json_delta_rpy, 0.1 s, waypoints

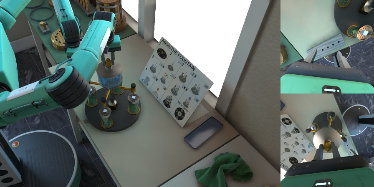R 541 -112 328, 0 0 -100, -99 12 0, 27. L 424 98 170, 0 0 -100, -39 -92 0, 70. Base. Camera 361 -1007 1174, 23 61 -76, 94 -33 1

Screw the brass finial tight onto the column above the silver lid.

{"right": {"position": {"x": 1.2, "y": -1.1, "z": -1.9}, "rotation": {"roll": 0.0, "pitch": -0.4, "yaw": -38.8}, "grip": 0.18}, "left": {"position": {"x": 0.4, "y": 0.0, "z": 0.0}, "rotation": {"roll": -0.1, "pitch": -0.3, "yaw": -0.4}}, "base": {"forward": 0.0, "left": -0.1, "turn_left": 0.0}}
